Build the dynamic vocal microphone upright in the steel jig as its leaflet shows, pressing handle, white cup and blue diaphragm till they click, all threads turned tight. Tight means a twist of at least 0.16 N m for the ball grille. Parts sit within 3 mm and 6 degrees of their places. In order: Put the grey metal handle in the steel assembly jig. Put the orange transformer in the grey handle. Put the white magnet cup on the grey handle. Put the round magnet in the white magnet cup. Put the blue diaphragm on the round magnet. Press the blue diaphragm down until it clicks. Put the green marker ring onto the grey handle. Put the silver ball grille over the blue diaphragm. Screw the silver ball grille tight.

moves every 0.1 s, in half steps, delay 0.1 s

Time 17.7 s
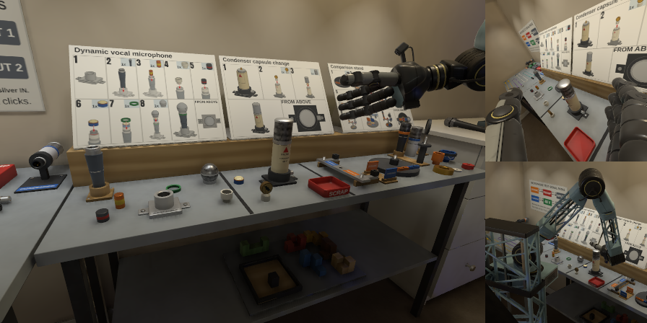C519 R570506416407526527535541584152t500408676i530590678m500590678r470590678e644382353

hold
Ri500503499r500503499
Ri500513494r500513494
Ri500520490r500520490
Ri500528483r500528483
Ri500522485r500522485
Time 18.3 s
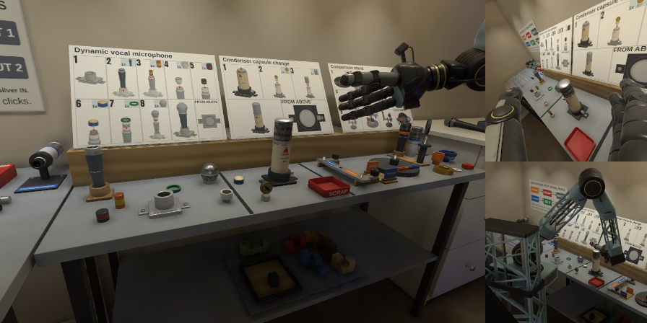C519 R570506416407526527536541584152t500408676i530606671m500590678r470606671e644382353

Ri500512491r500512491
Ri500506495r500506495
Ri500503497r500503497
hold
R487498494499500498500t500504500m500497500
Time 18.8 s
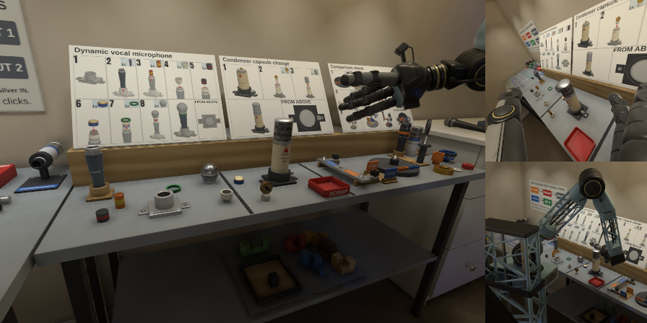C519 R570506416407526527536541584152t500407676i530623659m500590678r470623659e643382353

R467494487500500494500t500507500m500493500
R441488476499500487500t500510500m500490500
R420484467498500484500t500510500m500490500
R405482462499500481500t500510499m500490499
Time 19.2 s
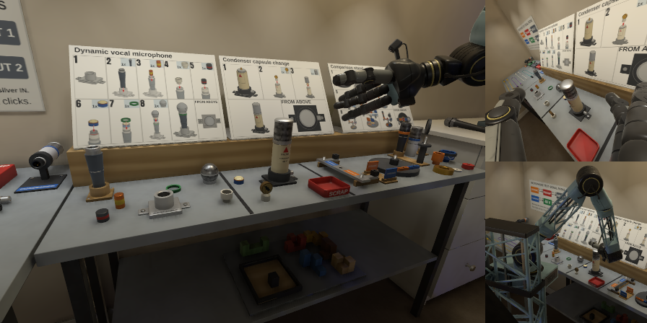C519 R563505414408529527537539584145t500414676i530621660m500583679r470621660e638379351

R399482463498502479500t500508499m500490499
R397482461497502477500t500507500m500489500
R394484460497500477500t500506500m500489500
R395486462498500479500t500507500m500489500
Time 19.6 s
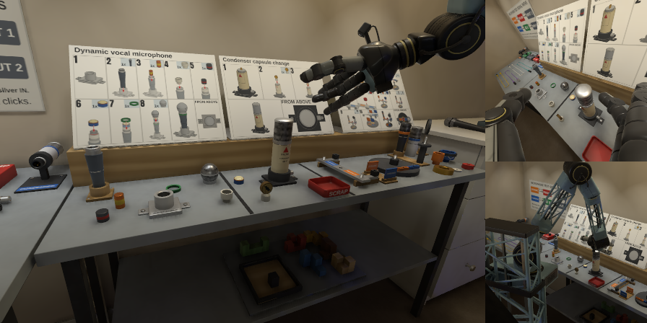C519 R543502406414543527543535583121t500425676i530621660m500570678r470621660e621368342

R394488465498500479500t500507500m500489500
R394492467498500479500t500508500m500489500
R392494467498500479500t500508499m500489500e440480463
R392500472497500477500t500509500m500488500e447488476
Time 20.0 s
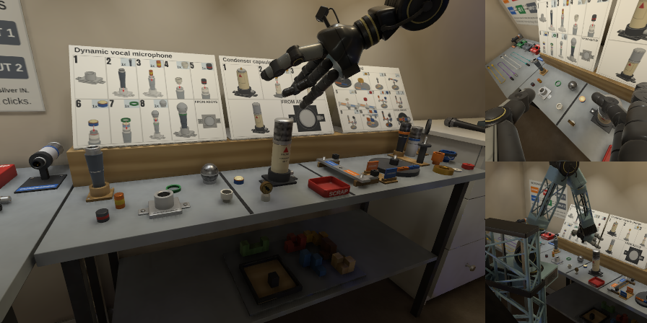C519 R521500399421556526548529583101t500432676i530621660m500556678r470621660e605361333

R393504474499500477500t500509500m500488500e450494488
R389508475500500478500t500509500m500488500
R391512479498500479500t500509500m500488500
R398516482499500481500t500509500m500495500e450514526
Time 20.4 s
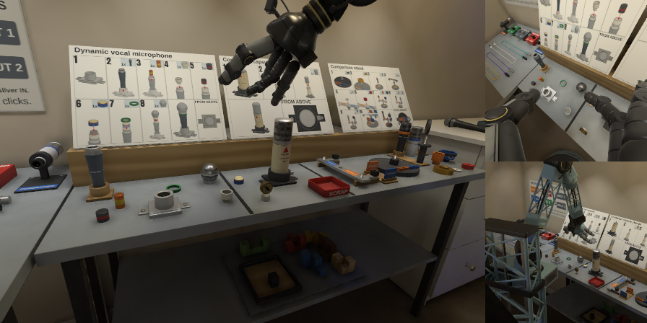C519 R498501393431568525552522582077t500442676i530621660m500542678r470621660e594359330

R411518488500500483500t500509500m500495500e448514527
R423518490498500484500t500511500m500497500e442514521
R425518491499500486500t500512500e435514515
R426520493499500486500t500512500
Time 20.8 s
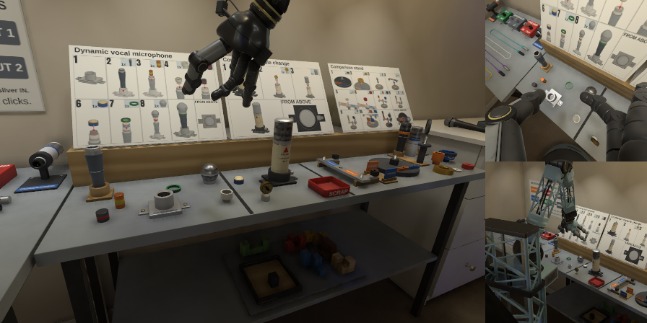C519 R479505390440576524555517582060t500452676i530621660m500535678r470621660e583362336

R424522493499500486500t500504499i500503497m500492498r500503497
R414526495500500483500t500501500i500504496m500499500r500504496
R402532492499500481500t500502500m500501500e418540532
R394534493498500479500t500506499i500504497m500496499r500504497e418550543
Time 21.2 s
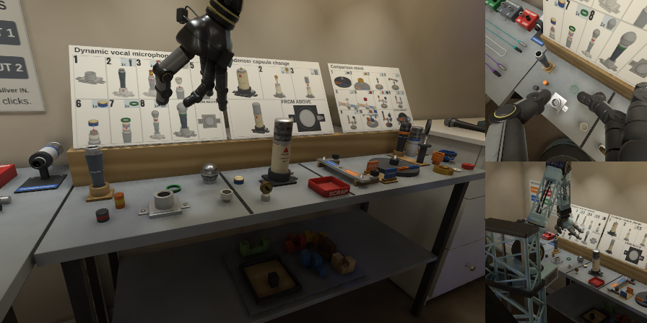C519 R462510388449583523556512582046t500461676i530620661m500530677r470620661e569367340

R395534496498500479500t500513497i500500499m500484495r500500499
R392534493498500479500t500502500i500504496m500502501r500504496
R394536493498500479500i500503497r500503497
R399536495499500481500m500511503
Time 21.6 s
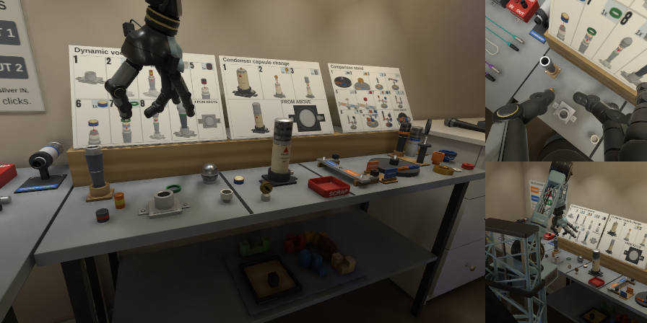C519 R441518387462590521557505582031t500468674i530621660m500523675r470621660e552380351

R407534494500500483500e410570518
R424526493499500487500e426558508
R447518495499500492500
R474508500500500496500
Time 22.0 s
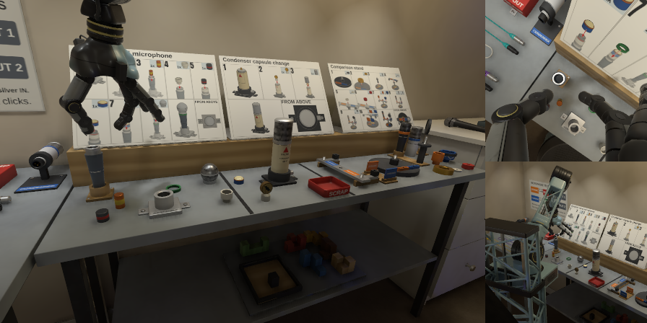C519 R421525385474595519557499582045t500465676i530624657m500533678r470624657e534394356

hold
R500500500
hold
hold
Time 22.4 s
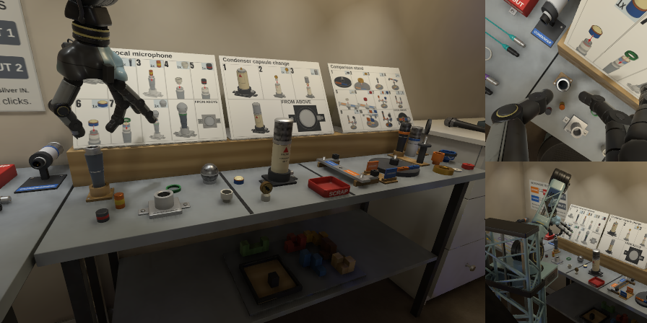C519 R418526385477595520557497582045t500465676i530624657m500533678r470624657e530397356

hold
R490518502
R481538506t500501500m500498500
R479550506t500502500i500500501m500496499r500500501
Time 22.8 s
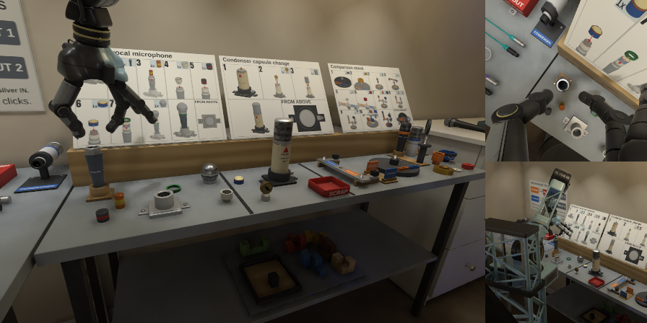C519 R417527386476595520557497582045t500465676i530624657m500533678r470624657e530398357

R483544507t500507499i500496504m500489498r500496504
R492534501t500501500i500499500m500499500r500499500
R496528500
R500516500i500503497r500503497
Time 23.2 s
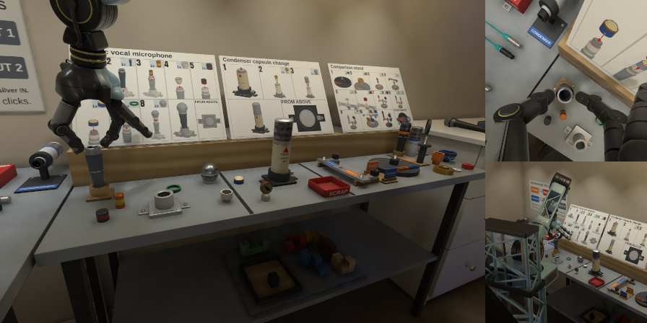C519 R414537387477595519557497582035t500468675i530622659m500527677r470622659e525405359

Rt500499500i500503497r500503497
Ri500503497r500503497
Rt500501500i500504496m500499500r500504496
R500500500t500504500m500495500
hold
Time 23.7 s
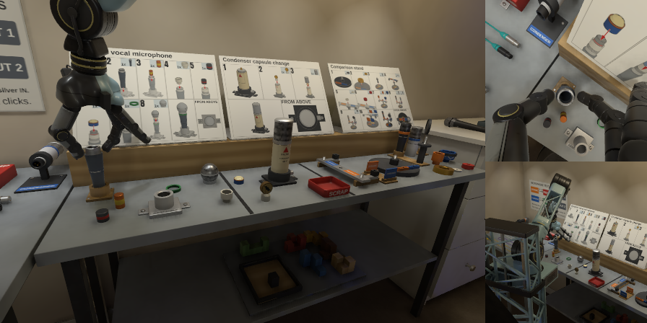C519 R414539387476595520557497582040t500467676i530619662m500530678r470619662e524406359

Rt500504500m500495500
Rt500504500m500495500
Rt500504500m500495500
Rt500504500m500495500
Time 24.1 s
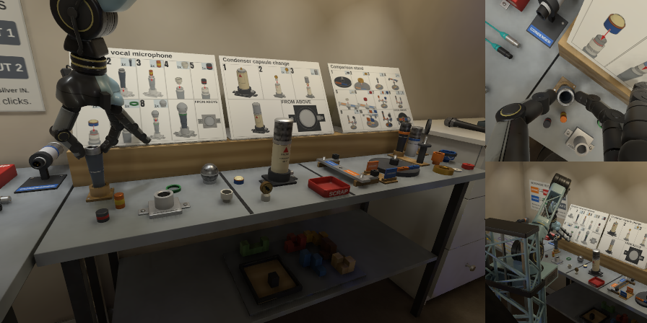C519 R414539387476595520557497582029t500472676i530619662m500524678r470619662e524406359

Rt500504499m500493498
Rt500514495i500502498m500478491r500502498
Rt500523491i500498501m500465483r500498501
Rt500525489i500495504m500463481r500495504
R500496500t500526489i500495504m500463481r500495504
R500492500i500496503r500496503
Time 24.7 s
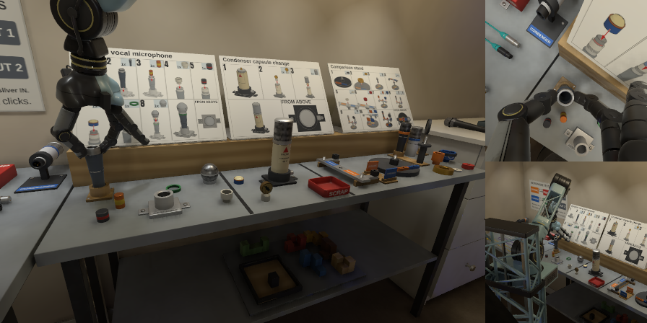C519 R414539387476595520557497582024t500474675i530614666m500521677r470614666e524406359

R500486500t500525490i500497502m500462481r500497502
R500482500t500523491i500497502m500465483r500497502
R500474500t500517494i500497502m500473489r500497502
R500466500t500512497i500496502m500481493r500496502e510482492
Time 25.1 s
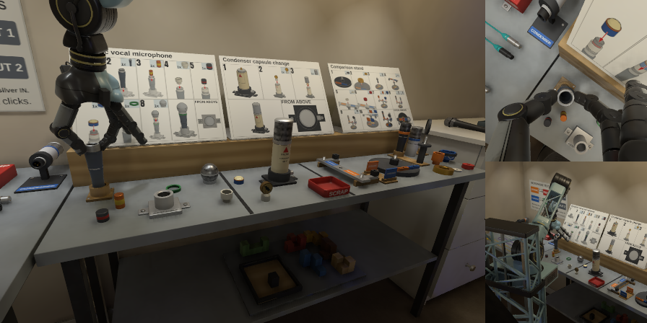C519 R414537387476595520557497582023t500475675i530609670m500521677r470609670e525405359

R502462499t500515495i500498501m500476490r500498501e512480491
R499464498t500518494i500498501m500472488r500498501e510484494
R500478500t500521492i500497502m500469486r500497502
Rt500523491m500466484
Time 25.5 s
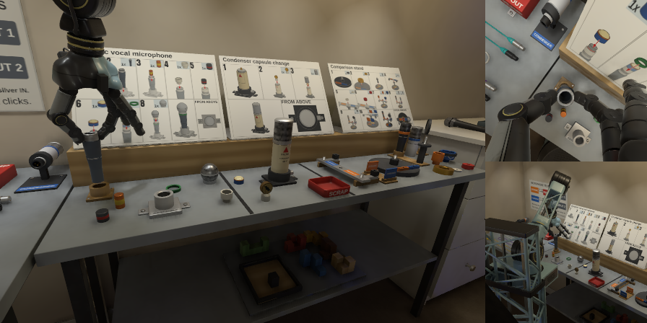C519 R414530386476595520557497582024t500474675i530606672m500522677r470606672e527402357

Rt500525490m500462481
Ri500500499r500500499
R504498499i500501499r500501499
R519494494t500525489i500500499r500499500
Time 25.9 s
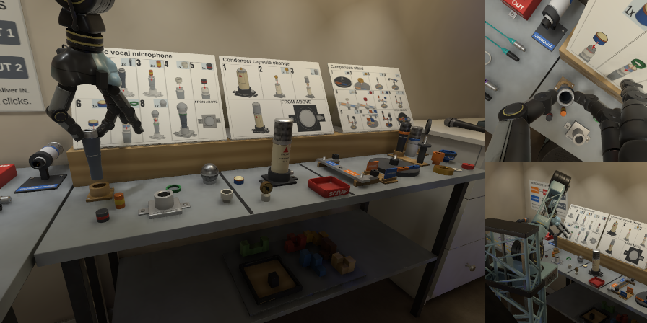C519 R414529387476595520557497582023t500474675i530602674m500521677r470602674e527401357

R539488489500498500500i500496502r500496502
R564480481
R580478475i500494503r500496502
R591480470500498500500e559436475
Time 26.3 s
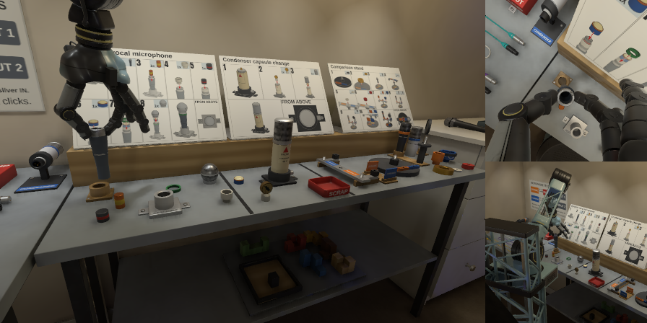C519 R421527384476595520556497583023t500475675i530600674m500521677r470600674e532396356

R597484468e559438470
R600492469i500498501r500498501e557444471
R600502469497498499500e552452473
R594510471e544462474
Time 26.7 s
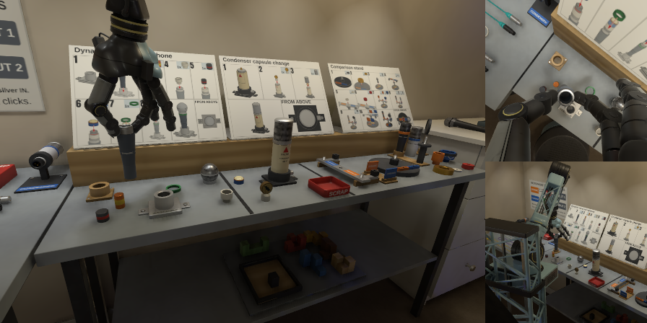C519 R441524378475595520556497583023t500475675i530596676m500521677r470598675e544382350

R582516474499498498500e534470478
R563516479e522480485
R544512487e513486490
R525506492e509494494
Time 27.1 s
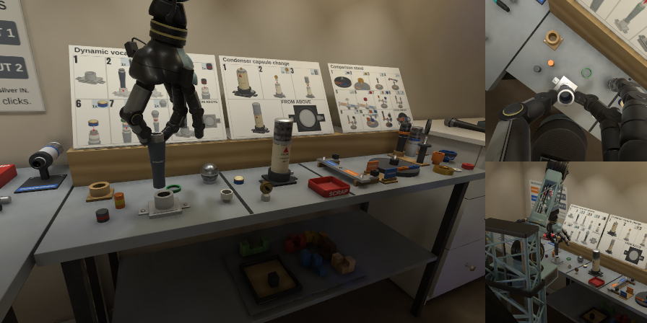C519 R458527373475595519554497584023t500475675i530595676m500521677r470597676e552375344

Re504498499
hold
hold
R498500501
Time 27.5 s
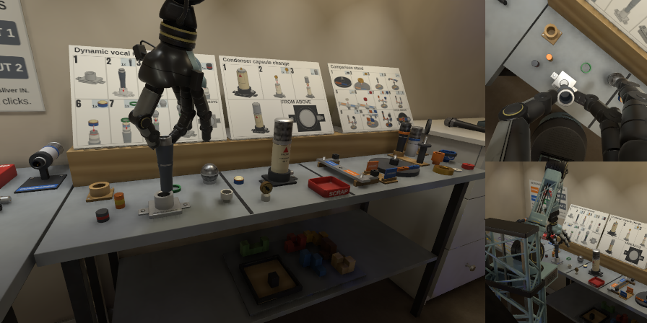C519 R461528372475595519554497584023t500475675i530595676m500521677r470597676e553374343

R494502502
R493506505
R491506506
R491504506502500499500
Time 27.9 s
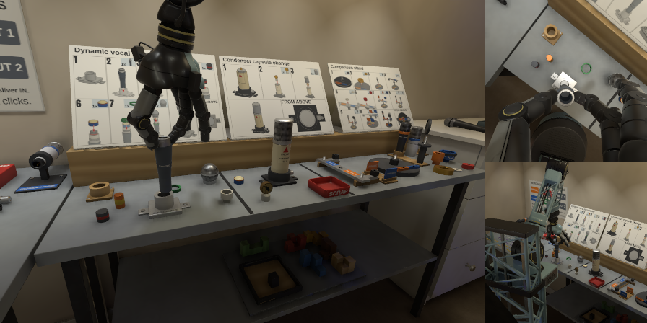C519 R460528372476595519554497584023t500475675i530595676m500521677r470597676e552375344

R493504505
R495508504
R497510503
R498510501
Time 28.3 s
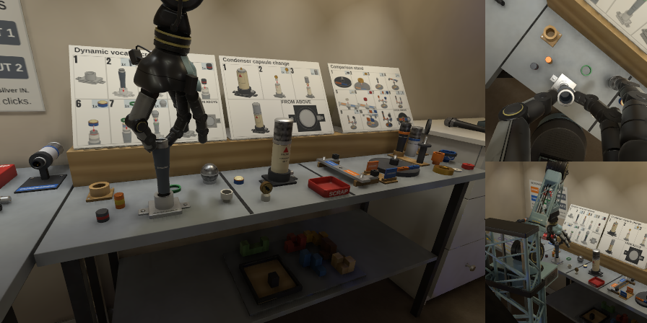C519 R459530373476595520554497584023t500475675i530595676m500521677r470597676e550377345

R497510499
R500510500
R500510500
R502510499
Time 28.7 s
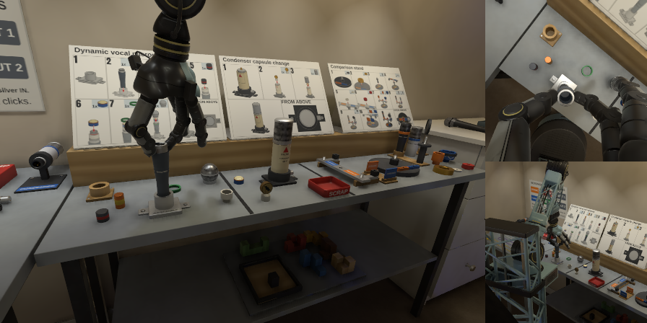C519 R458532373476595520554496584023t500475675i530595676m500521677r470597676e548378346

R502510499
R500510500
R500510500
R500510500
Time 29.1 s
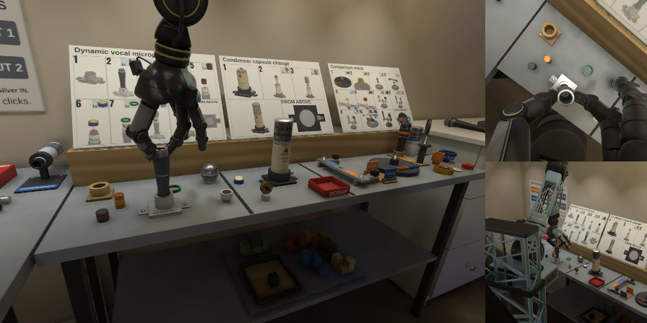C519 R458535373476595520554497584023t500475675i530595676m500521677r470597676e546379346

R502512499
R500510500
R500508500
R500508500
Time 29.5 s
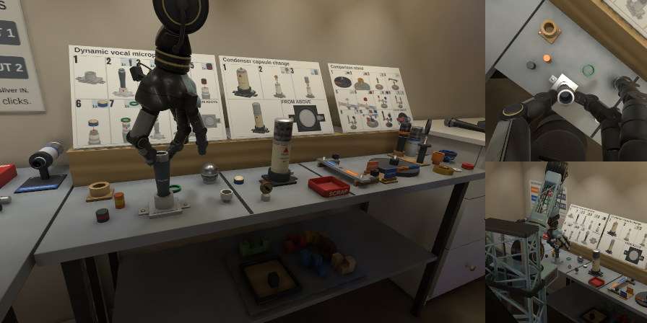C519 R458537373476595520554497584023t500475675i530595676m500521677r470597676e544380346

R502508499
R500508500
R500510500
R500500500
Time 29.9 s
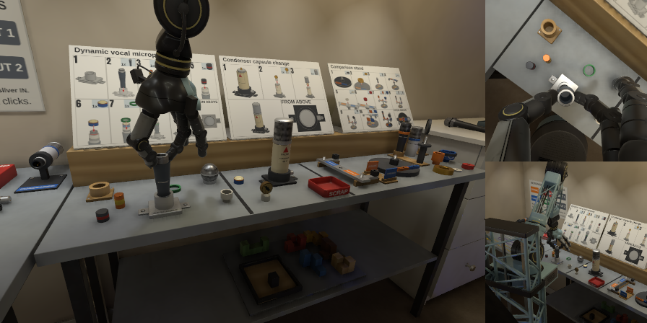C519 R458538373476595520554497584023t500475675i530595676m500522677r470597676e543380346

hold
hold
hold
hold
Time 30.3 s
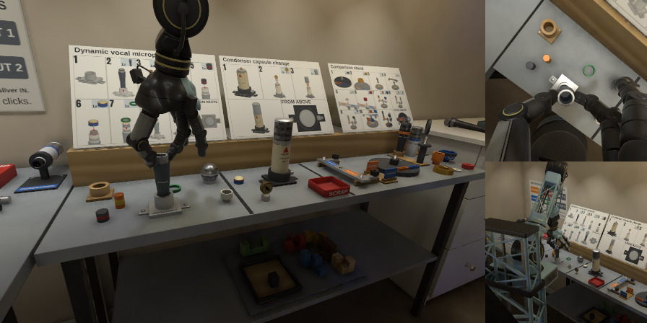C519 R458538373476595520554496584023t500475675i530595676m500522677r470597676e544380346

hold
R502504499
R502508499
R500512500
R500516500
R501518502
R503520501499500498500
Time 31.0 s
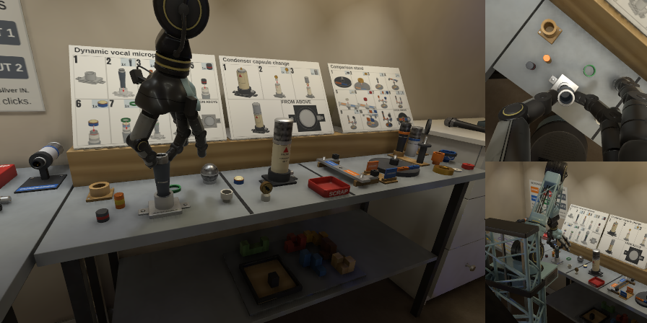C519 R458539373476595520554496584023t500475675i530595676m500522677r470597676e543380346

hold
R503518501
R503512501
R503506501
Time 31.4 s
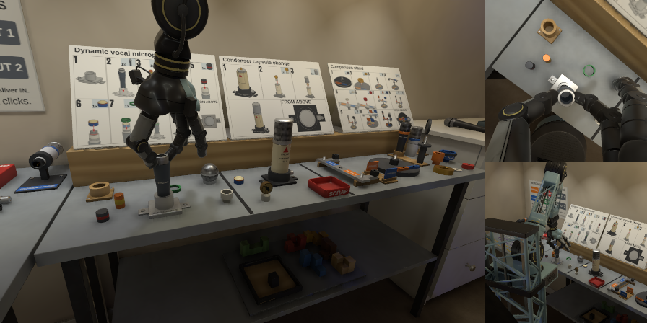C519 R458539373476595521554495584021t500476674i530595677m500520677r470597676e542381345

R503500501
R503496501
hold
R503496501
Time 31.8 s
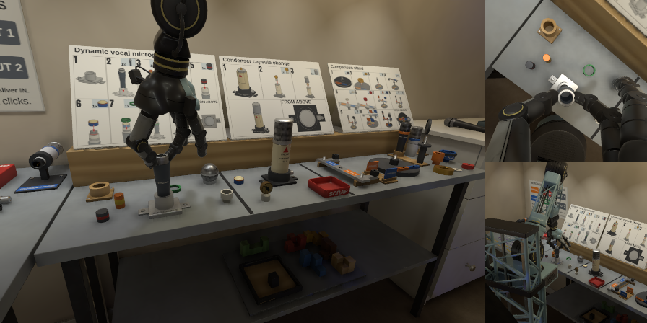C519 R458538373477595520554495584021t500476674i530595677m500520677r470597676e543381346

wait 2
R503500501t500512496m500480492
Rt500501500m500499500
Rt500499500m500501500
R501502502
Rt500500499m500502500
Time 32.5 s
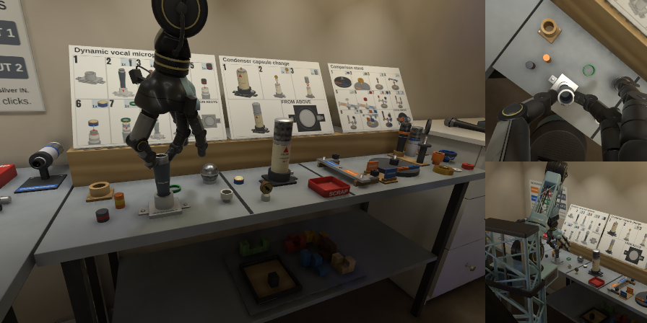C519 R458538373476595520554496584024t500473675i530595677m500521677r470597676e543380346

R500498500t500500499
R500480500t500496500i500502499m500505500r500502499
R496462501500498500500t500497500i500510495m500505500r500509495
R482466509499486498500t500497500m500506500
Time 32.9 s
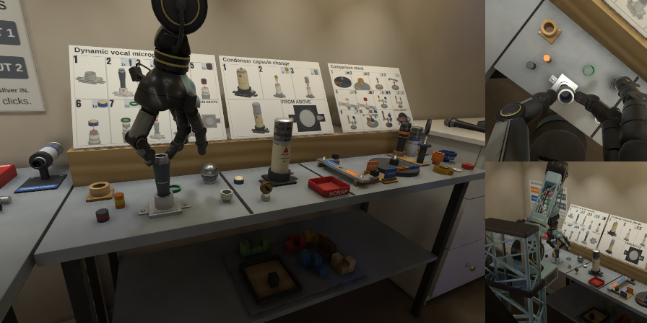C519 R458536373476595520554496584030t500471675i530596676m500525678r470597675e545380346

R467488513500472494500i500514492m500503500r500513492
R455512516498466490500t500500501i500514490r500515490
R454522508499464492500i500514490r500515489
R460532501500464494500t500500501i500513490r500512491e485552553
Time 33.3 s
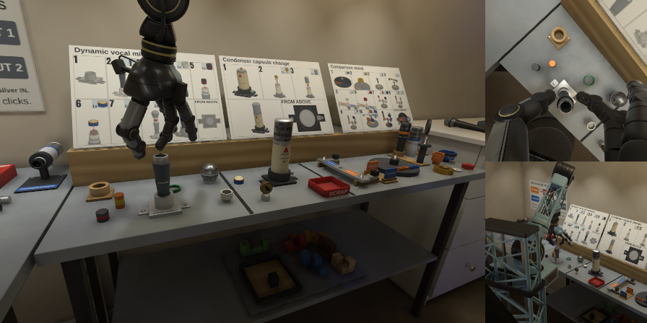C519 R451534376478596515537494593036t500469675i530612667m500529678r470614666e548384355

R466538496500462494500i500509493r500508494e482554548
R470544495498462494500e482556548
R473546498498462494500i500503498r500502498
R472544500498462494500
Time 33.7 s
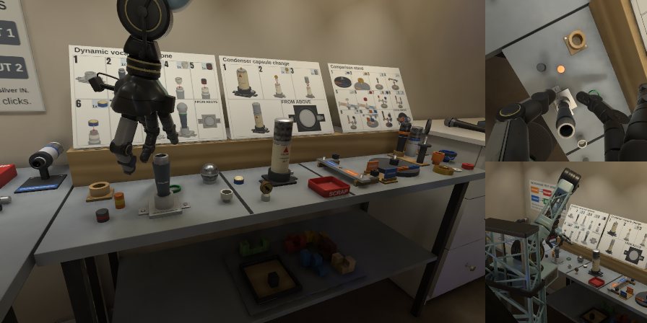C519 R444542375480598508510493599036t500469676i530623658m500529678r470624658e545396366

R473544502499464496500r500502498
R473542502499466498500
R475538503499468498500i500502498r500504496
R479528502497474499500i500502498
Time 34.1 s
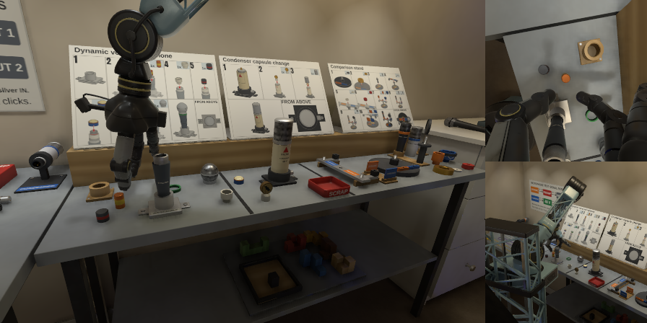C519 R438551375481598502483494598036t500469676i530623659m500529678r470622659e542409375

R486520503497482499500
R494510500r500504496
R497504499i500503497
R499500498501500502500
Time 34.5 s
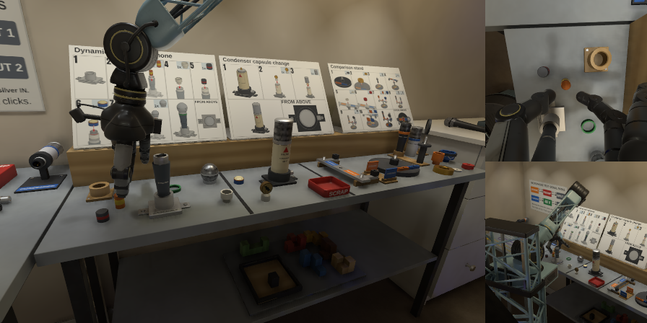C519 R436555375482598499472496596036t500469676i530622659m500529678r470622660e541418380

hold
hold
R488510498
R481520497t500502500i500502498m500499500r500503497
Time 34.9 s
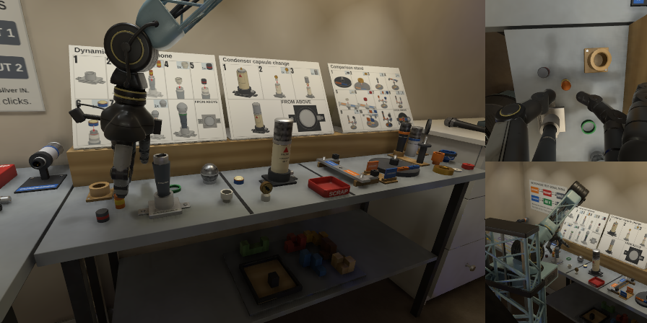C519 R435555375482598499472495596036t500469676i530622659m500529678r470622660e541417380

R481526495t500501500
R488524498t500504499i500501499m500494499r500501499
R497522499t500502500i500503497m500498500r500503497e485510495
R500520500t500503500i500503497m500497500r500503497
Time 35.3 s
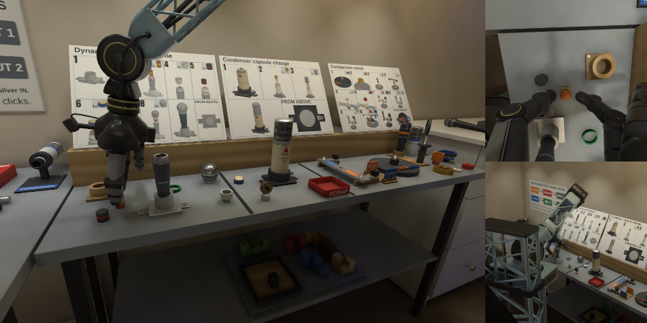C519 R432561375482598499472496596031t500471675i530621660m500526677r470621661e537422380

R499510498t500506499i500500499m500493498r500501499
Rt500500501i500505496m500501501r500505496
Rt500498500i500505496
Rt500500501m500502502
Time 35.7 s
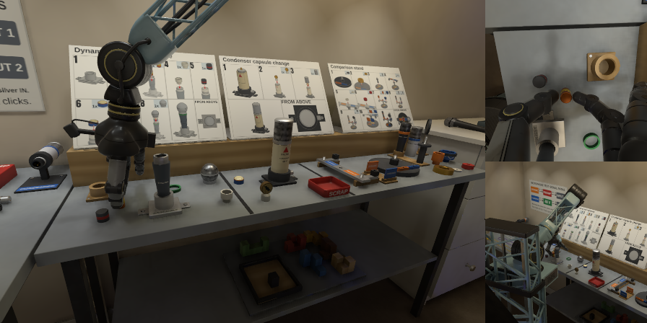C519 R432563374482598499472496596025t500474676i530620661m500523677r470621661e535423380

Rt500505500m500496500
Rt500505500r500502498
Rt500505500m500494500
Rt500505500m500495500
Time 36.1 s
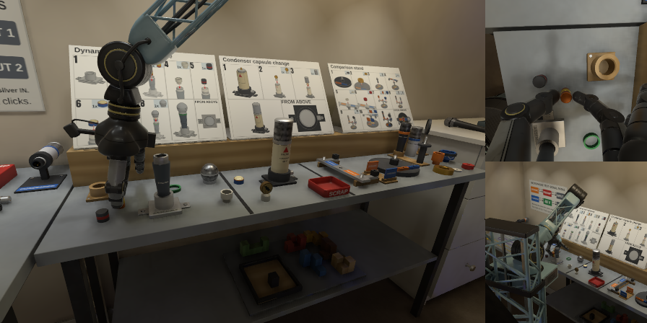C519 R432563374482598499472495596021t500477676i530624657m500521678r470623659e535422380

Rt500505500m500495500
Rt500502499m500497498
Rt500504498i500497502m500491496r500500499
Rt500508496i500493506m500486494r500496503
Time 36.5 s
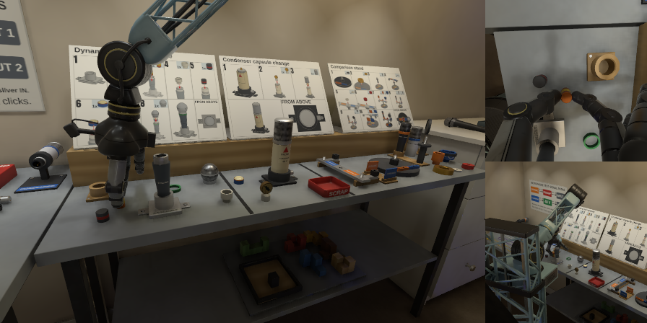C519 R432563374482598499472495596017t500479676i530624657m500519678r470622660e535422380

Ri500493506m500486495r500493506
Rt500509497i500492506m500486495r500494505
R500496500i500492506r500495503
R500494500i500492506r500495503
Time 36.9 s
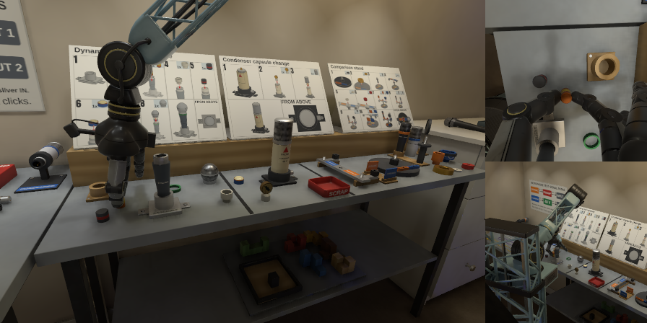C519 R432563374482598499472495596015t500480675i530615665m500518677r470613667e535423380

R500486500i500492505
R500480500i500492505r500501499
R500470500i500493504
R500468500i500492504
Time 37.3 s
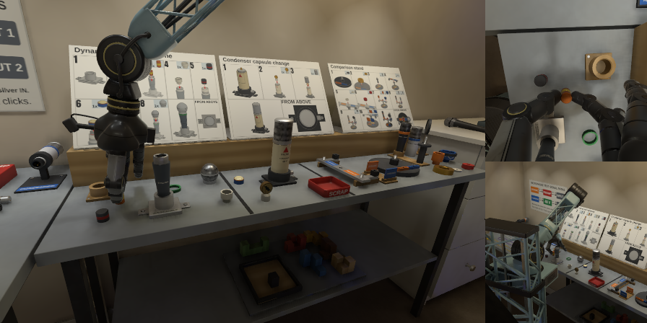C519 R432559374482598499472495596015t500480675i530606671m500518677r470603673e536421380

R500478500
Ri500494503
Ri500494503
hold
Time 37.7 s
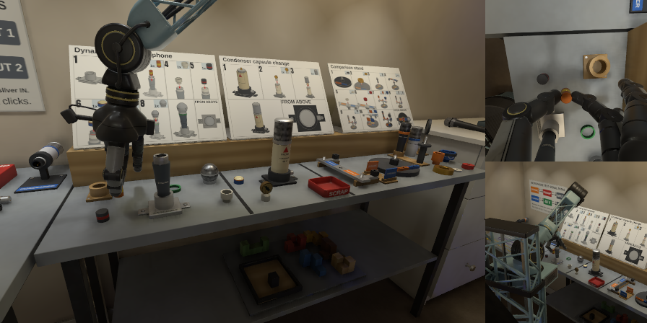C519 R432556374482598499472495596015t500480675i530598675m500518677r470602674e538419379

R502496499
R509482496500508500500
R519464494500516500500
R529444493502526499500
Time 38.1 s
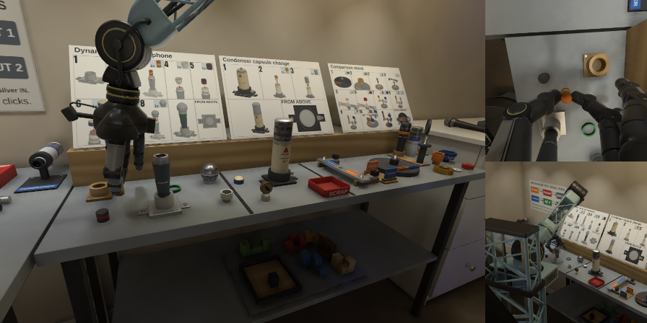C519 R433553374482598500476495597015t500480675i530595677m500518677r470602674e539417379

R538432492499534498500e524422458
R541422490499538498500
R544418491500538500500
R548422492500538500500
